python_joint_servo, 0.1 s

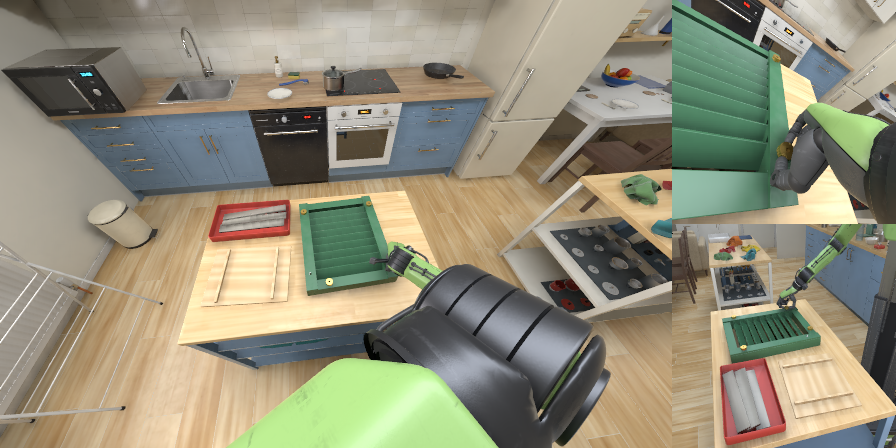R joints -23 38 97 -55 71, 336 -447 54, 0 0 -100, 65 -76 0, 12, tips 19 28 106, 17 66 108, 6 43 73, -10 41 66. Torso joints 920. Base. Head -35 52. Camera 111 -44 818, 51 -35 -79, -57 -82 0
arm.servo_j([-0.403, 0.670, 1.696, -0.959, 1.244])
arm.gripper.move(0.012)
arm.move_thumb(0.019, 0.028, 0.106)
arm.move_index(0.017, 0.066, 0.108)
arm.move_middle(0.006, 0.043, 0.073)
arm.move_ring(-0.010, 0.041, 0.066)
torso.move(0.920)
base.move(0.000, 0.000, 0.000)
head.move(-0.609, 0.906)

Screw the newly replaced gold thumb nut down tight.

arm.servo_j([-0.403, 0.668, 1.697, -0.961, 1.243])
arm.gripper.move(0.015)
arm.move_thumb(0.014, 0.026, 0.106)
arm.move_index(0.022, 0.068, 0.108)
head.move(-0.608, 0.906)
